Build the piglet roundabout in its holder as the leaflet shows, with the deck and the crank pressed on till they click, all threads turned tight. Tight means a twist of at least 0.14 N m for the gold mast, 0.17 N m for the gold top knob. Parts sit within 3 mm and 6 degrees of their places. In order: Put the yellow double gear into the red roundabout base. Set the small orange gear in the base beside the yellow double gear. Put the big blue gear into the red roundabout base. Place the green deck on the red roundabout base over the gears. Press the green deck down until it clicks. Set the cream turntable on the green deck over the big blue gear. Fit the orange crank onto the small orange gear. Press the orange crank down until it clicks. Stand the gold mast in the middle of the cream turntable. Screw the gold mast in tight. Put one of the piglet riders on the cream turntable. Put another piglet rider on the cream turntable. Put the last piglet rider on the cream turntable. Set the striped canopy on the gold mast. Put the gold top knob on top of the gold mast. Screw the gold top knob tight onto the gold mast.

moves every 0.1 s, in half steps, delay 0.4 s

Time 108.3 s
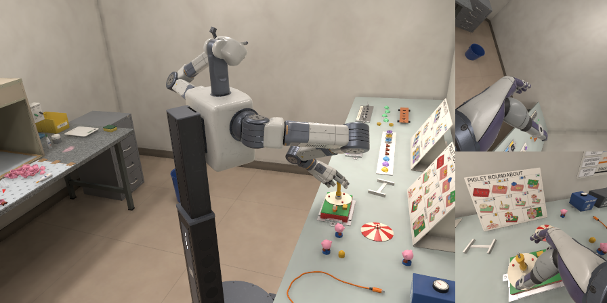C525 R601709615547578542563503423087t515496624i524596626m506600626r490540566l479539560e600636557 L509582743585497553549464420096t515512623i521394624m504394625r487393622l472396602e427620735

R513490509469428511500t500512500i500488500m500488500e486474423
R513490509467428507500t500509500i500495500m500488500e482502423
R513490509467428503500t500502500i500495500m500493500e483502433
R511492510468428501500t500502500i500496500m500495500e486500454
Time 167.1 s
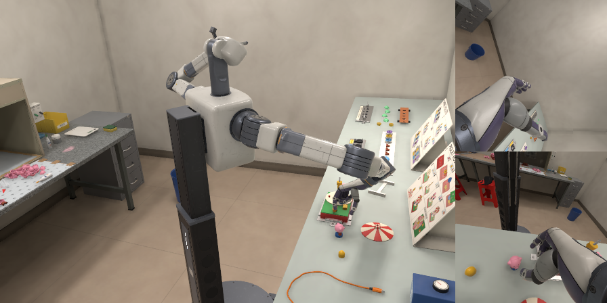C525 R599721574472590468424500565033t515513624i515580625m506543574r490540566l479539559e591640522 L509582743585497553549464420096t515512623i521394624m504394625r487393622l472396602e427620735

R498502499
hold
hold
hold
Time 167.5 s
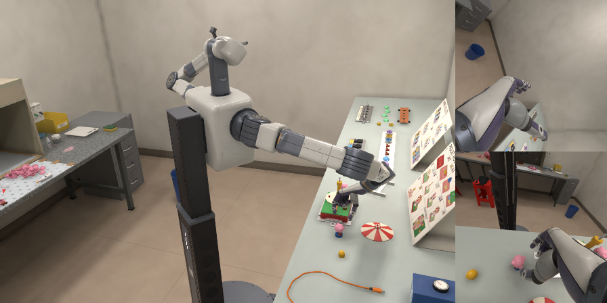C525 R598724573471590468426500567033t515513624i515580625m506543574r490540566l479539559e589641520 L509582743585497553549464420096t515512623i521394624m504394625r487393622l472396602e427620735

R495520493499500502500
R491538486
R488550480
R489546483
R488540485
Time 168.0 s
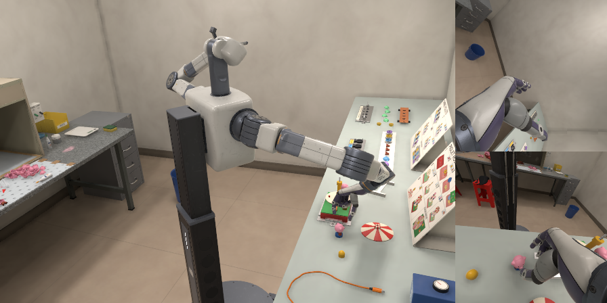C525 R598724573471590468426500567033t515513624i515580625m506543574r490540566l479539559e589642520 L509582743585497553549464420096t515512623i521394624m504394625r487393622l472396602e427620735

R488534489
R493522492
hold
hold
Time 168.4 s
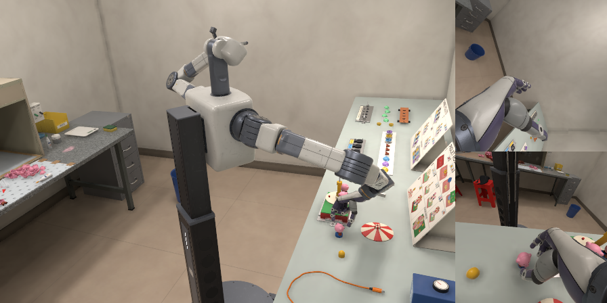C525 R596732570470590468426500567033t515513624i515580625m506543574r490540566l479539559e589645520 L509582743585497553549464420096t515512623i521394624m504394625r487393622l472396602e427620735

Rt500506500i500495500
hold
Ri500495500
Rt500504500i500495500
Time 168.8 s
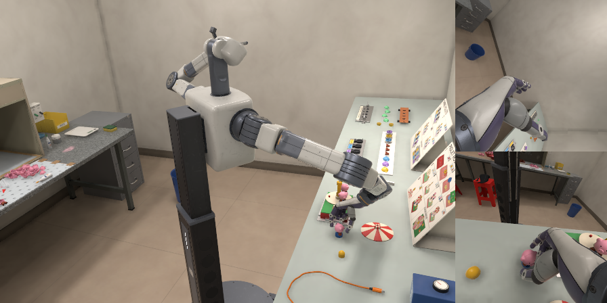C525 R594736568470590468426500567033t515513624i515580625m506543574r490540566l479539559e588647520 L509582743585497553549464420096t515512623i521394624m504394625r487393622l472396602e427620735

Rt500504500i500495500
Ri500495500
Rt500504500i500495500
Rt500504500i500494500
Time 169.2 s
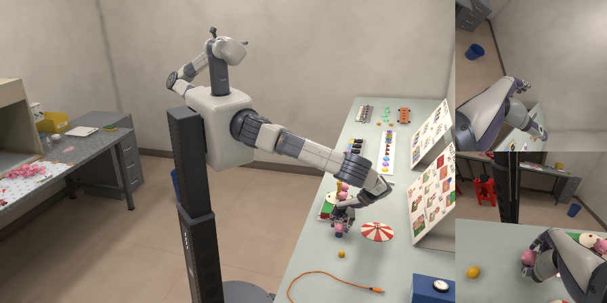C525 R594736568470590468426500567026t515519624i515575625m506543574r490540566l479539559e588647520 L509582743585497553549464420096t515512623i521394624m504394625r487393622l472396602e427620735

Rt500501500i500497500
Rt500506499i501493498m500500499r500500498l500500499
Rt501510498i502489497m500500497r500500497l500500497
Rt501512497m500500497r500500497
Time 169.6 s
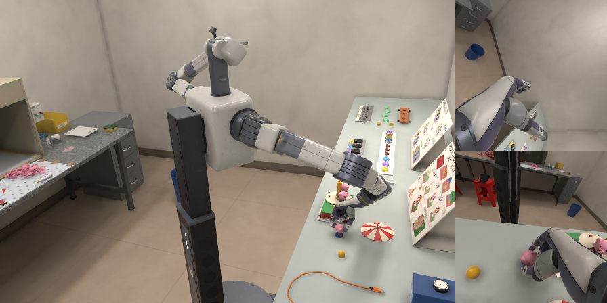C525 R594736568470590468426500567019t515522625i515570626m506543574r490540566l479539559e588646520 L509582743585497553549464420096t515512623i521394624m504394625r487393622l472396602e427620735

Rt501513497i501489497m500500497r500500497l501501497
Rm500500497r500500497
Ri501488497m500500497r500500497l501501498
Rm500500497r500500497l500500498
hold
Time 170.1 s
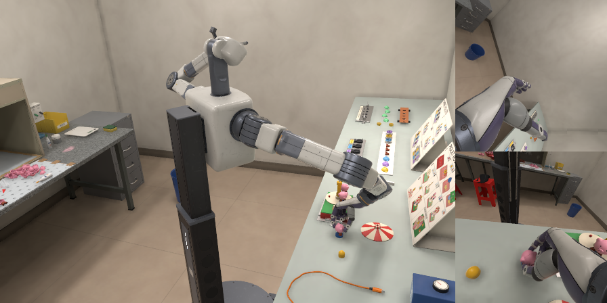C525 R594736568470590468426500567018t515523624i516568625m507543571r490540563l479539557e588646520 L509582743585497553549464420096t515512623i521394624m504394625r487393622l472396602e427620735

Rm500500497r500501497l500500498
R499490502500498500500
R496470503500496500500
R492454511500482500500m500501498r499501499l500501499
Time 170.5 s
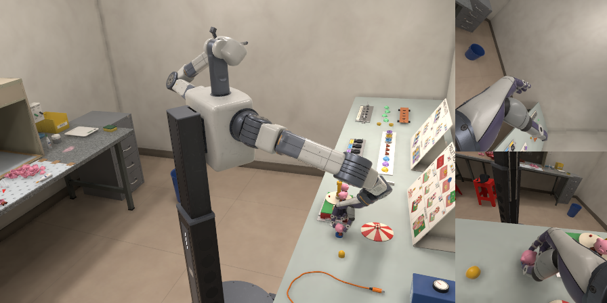C525 R594736568470590468426500567018t515523624i515568625m507543567r490540559l479540554e588646520 L509582743585497553549464420096t515512623i521394624m504394625r487393622l472396602e427620735

R483448525500460500500
R475452539500440500500e528480546
R470456545500430500500m500501499r500501499
R469460547498426499500
R469466547497424501500
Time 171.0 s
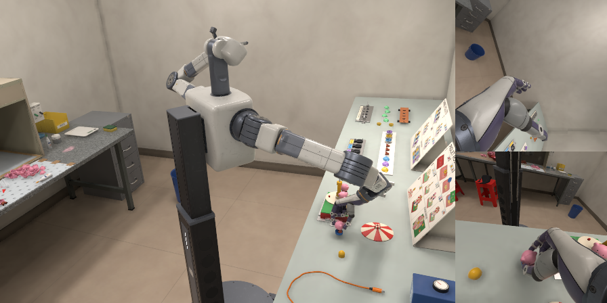C525 R594732569472590467423500564018t515523624i515568625m507544564r490541557l479541552e588644519 L509582743585497553549464420096t515512623i521394624m504394625r487393622l472396602e427620735

R470470548500424500500
R472474549500424500500
R475480552500424500500
R477488556497424501500
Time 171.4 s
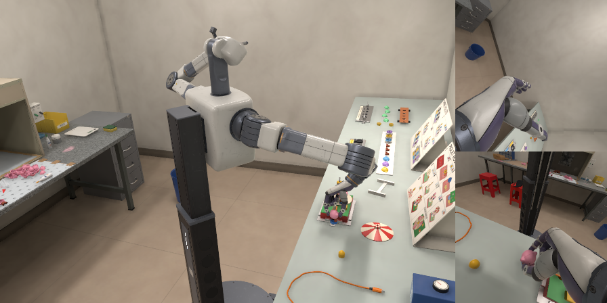C525 R589723576488590458404500527018t515523624i515568625m507545562r490542556l478541551e593641528 L509582743585497553549464420096t515512623i521394624m504394625r487393622l472396602e427620735

R483494559499426502500
R486496561500424500500e508492601
R492498559500426500500e505472607
R499498558500424500500e500470604
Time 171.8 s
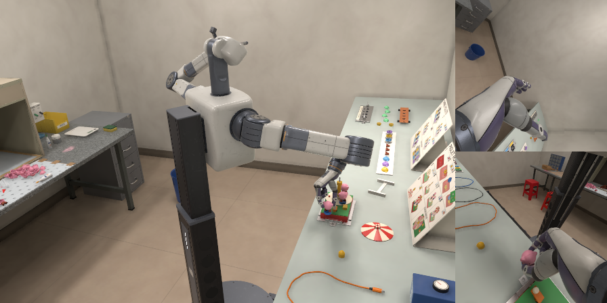C525 R584718586512590458404500472018t515523624i515568625m507545562r490542556l478541551e598641548 L509582743585497553549464420096t515512623i521394624m504394625r487393622l472396602e427620735

R506500557500426500500e494478589
R511500557500426500500e491486574
R517500554500426500500e490486562
R522500552500424500500e490482553
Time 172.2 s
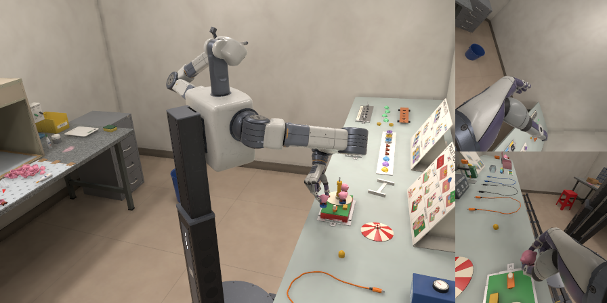C525 R583717596529590467425500434018t515523624i515568625m507545562r490542556l478541551e600639562 L509582743585497553549464420096t515512623i521394624m504394625r487393622l472396602e427620735

R528500551500424500500e491478543
R532498551500424500500e493474535
R532500546500426500500e497480519
R534504543501430498500e501482507 Le504502502
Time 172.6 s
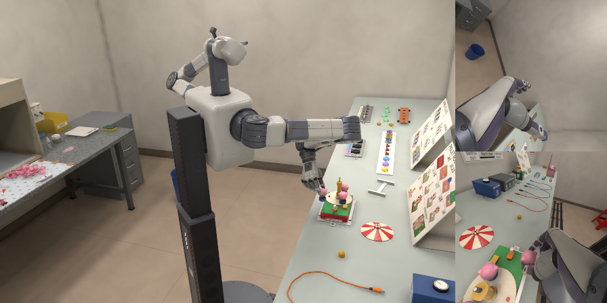C525 R585717608541590484464500407018t515523624i515568625m507545562r490542556l478541551e598635577 L509582743585497553549464420096t515512623i521394624m504394625r487393622l472396602e427620735

R529510535501442498500
R519516524501464498500
R508520511500482500500
R502514505e501516494
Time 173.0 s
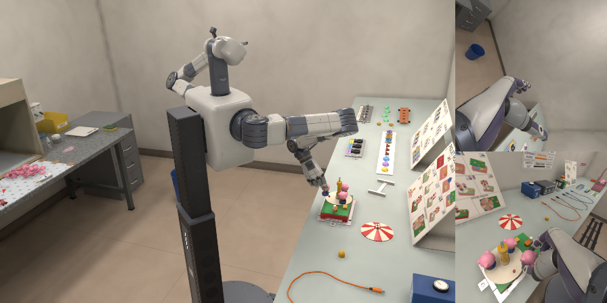C525 R591717618543590505512499401018t515523624i515568625m507545562r490542556l478541551e597631583 L509582743585497553549464420096t515512623i521394624m504394625r487393622l472396602e427620735

R502508501500496500500e502518488
Re502510492
hold
hold
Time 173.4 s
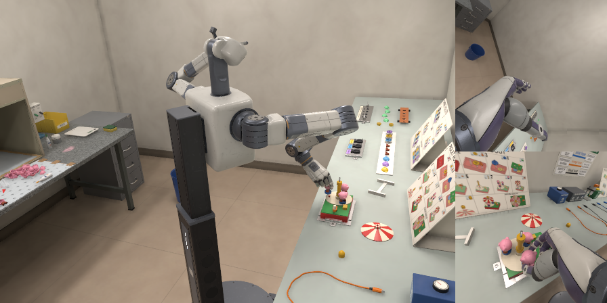C525 R595720624541590517539500408018t515523624i515568625m507545562r490542556l478541551e597630584 L509582743585497553549464420096t515512623i521394624m504394625r487393622l472396602e427620735

hold
R499500502
hold
hold
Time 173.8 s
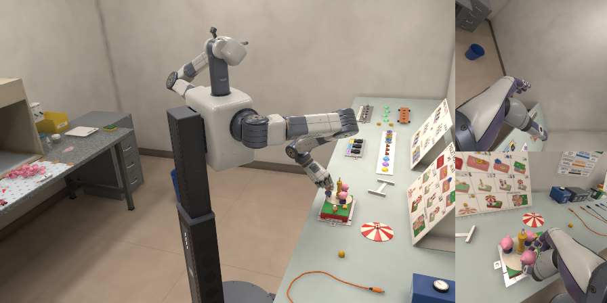C525 R595721624540590518541500409018t515523624i515568625m507545562r490542556l478541551e597632583 L509582743585497553549464420096t515512623i521394624m504394625r487393622l472396602e427620735

hold
R504504497502502501500
R506508497
R509512496
R505514498
R503514499500502500500
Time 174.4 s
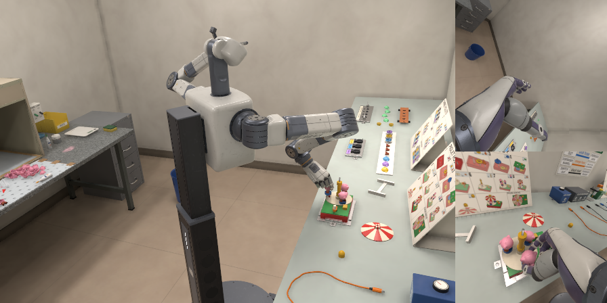C525 R595721624540590518541500409018t515523624i515568625m507545562r490542556l478541551e597632583 L509582743585497553549464420096t515512623i521394624m504394625r487393622l472396602e427620735

R500512500
R500508500
Rt500509498i501491498r500501500
Rt500503500i500497500
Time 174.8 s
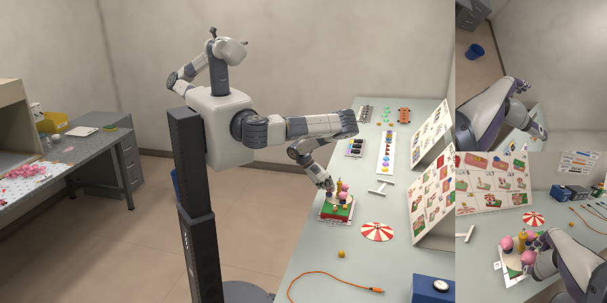C525 R596723623540590518540500408018t515523624i515568625m507545562r490542556l478541551e597633583 L509582743585497553549464420096t515512623i521394624m504394625r487393622l472396602e427620735

Rt500499500i500501500r500499500
Rt500497500i500503500r500499500
Rt500495500i500505500
Rt500493500i500508500m500499505r500500503l500499501
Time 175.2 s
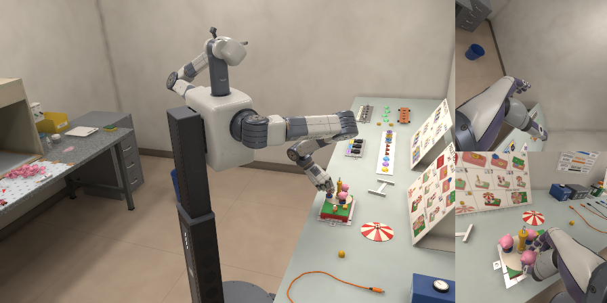C525 R596725623540590518539500408019t515523624i515568625m507545562r490542556l478541551e597634583 L509582743585497553549464420096t515512623i521394624m504394625r487393622l472396602e427620735

Rt500496500i500505500m500498507r500499504l500498505
Rm500499508r500499507l500499504
Rm500500506
Rm500500504r500500504l500500502
